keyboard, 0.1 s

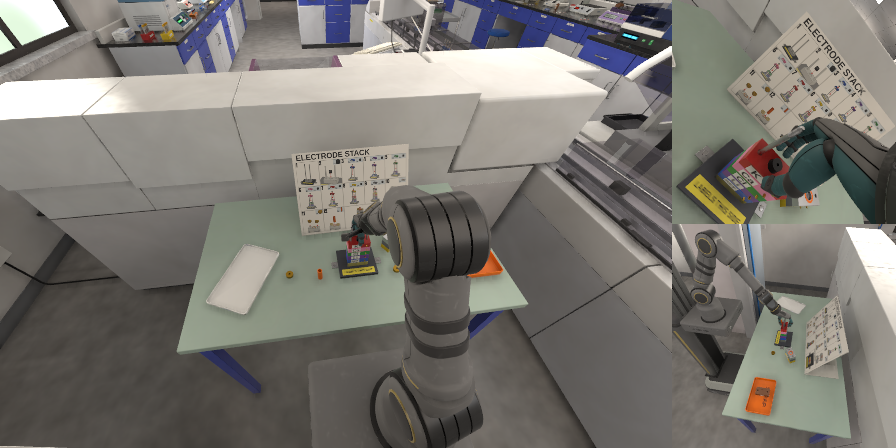R 70 618 503, 0 100 -1, -16 1 99, 36, tips 13 14 105, 19 63 105, 5 63 105. Base. Head -8 48. Camera 762, 0 74 67, 100 0 0

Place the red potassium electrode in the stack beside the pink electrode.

> r23 z15 index 0 1 0
